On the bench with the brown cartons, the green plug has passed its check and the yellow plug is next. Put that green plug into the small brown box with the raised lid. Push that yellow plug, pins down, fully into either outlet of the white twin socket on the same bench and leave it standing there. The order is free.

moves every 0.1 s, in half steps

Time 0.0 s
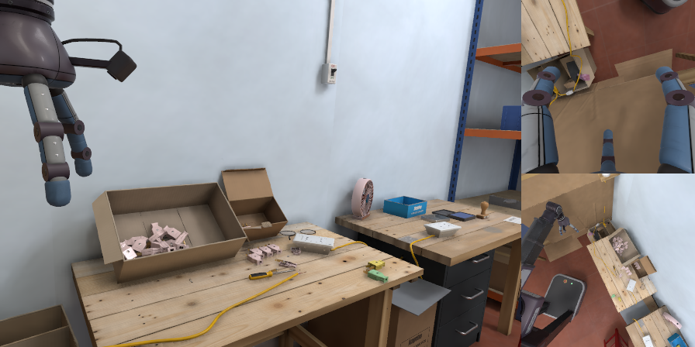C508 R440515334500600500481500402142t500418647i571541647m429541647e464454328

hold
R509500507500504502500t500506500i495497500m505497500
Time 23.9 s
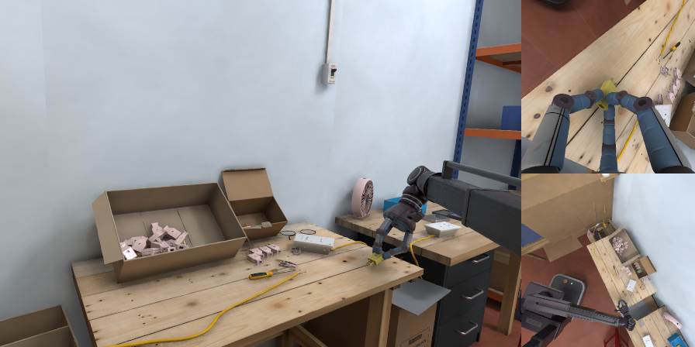C508 R586584474445578470425469558009t500484646i505502644m487510646e618537467

R500428500i499500500e505442505
R500432500e503442505
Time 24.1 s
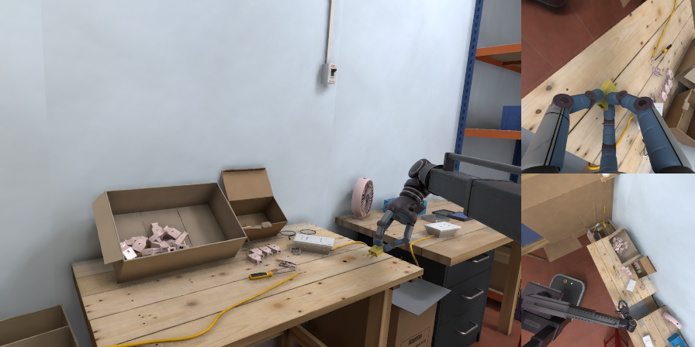C508 R586578474444577469425468558010t500484646i505503644m487510646e618532468

R500434500m509489494e500442502
R500434500e500442502
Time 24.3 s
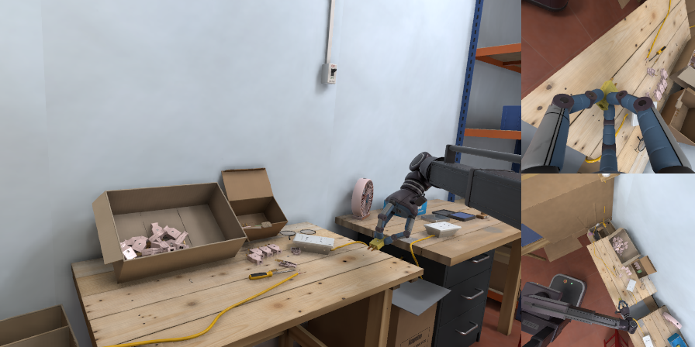C508 R586573474444577469425468558010t500484646i505503644m487510646e618527468

R500434500e500442502
R500438500i499500500m508488494e500442502
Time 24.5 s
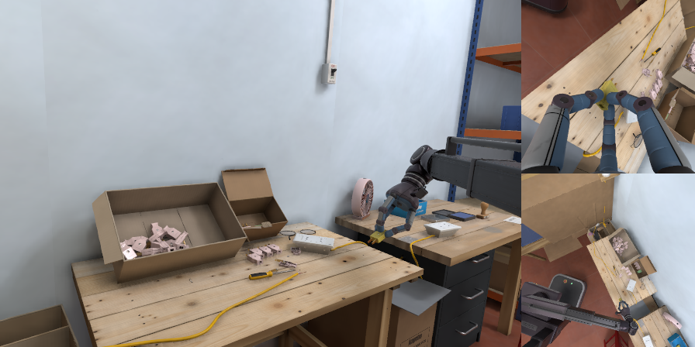C508 R586570474444577469425468558010t500484646i505503644m487510646e618522468

R500446500e494442497
R500462500e494458497
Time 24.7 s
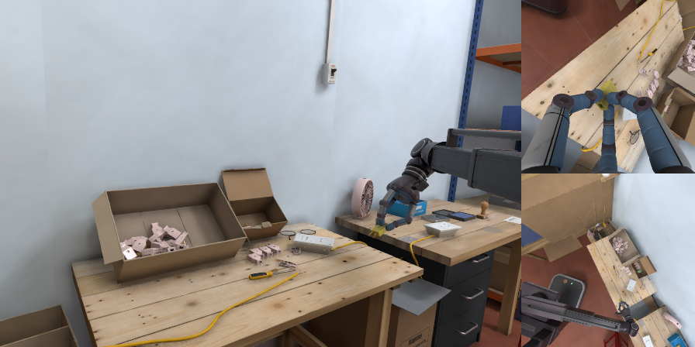C508 R586564474445578470425469558010t500484646i505503644m486509646e618517468

hold
Rt500509496i500501500m509487493
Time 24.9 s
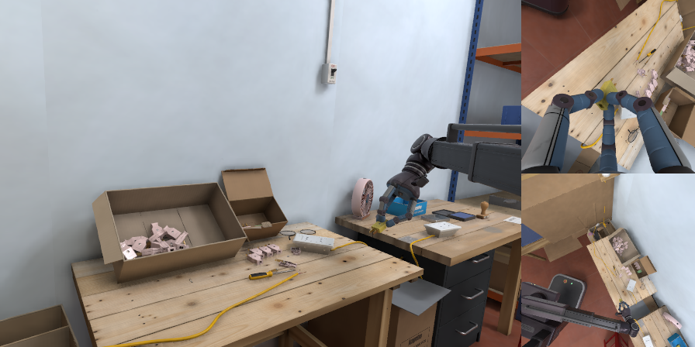C508 R586562474445578470424469558010t500484646i505503644m486509646e618514467

hold
hold
hold
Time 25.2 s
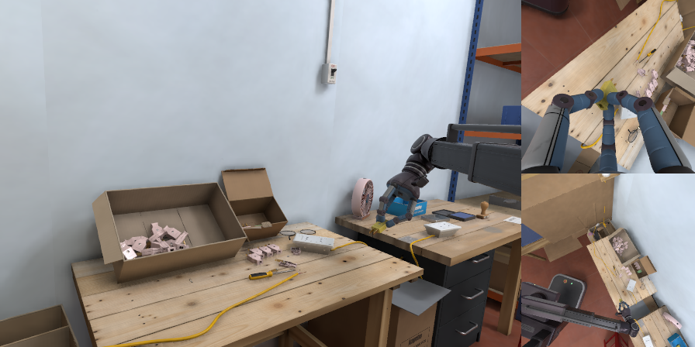C508 R586562474445578470424469558010t500484646i505503644m486509646e618514467

Rt500509495i495497497m505492496
hold
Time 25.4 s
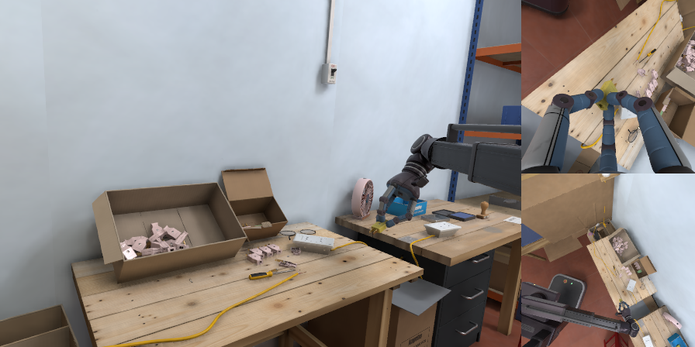C508 R586562474445578470424469558010t500484645i504503644m486509646e618514467

Ri495496498
Rm507492496
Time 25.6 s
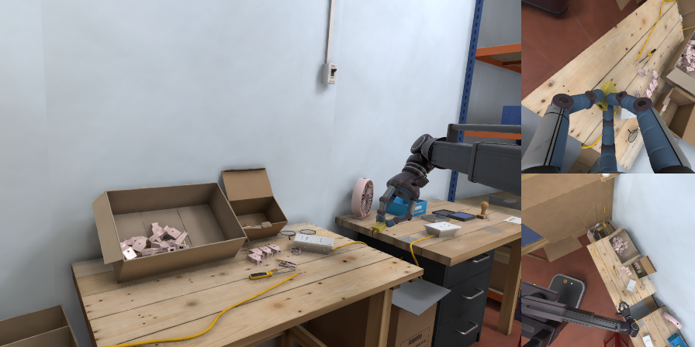C508 R586562474445578470424469558009t500484645i504503644m485509646e618514467

Rt500508496i496495498
Ri495494496
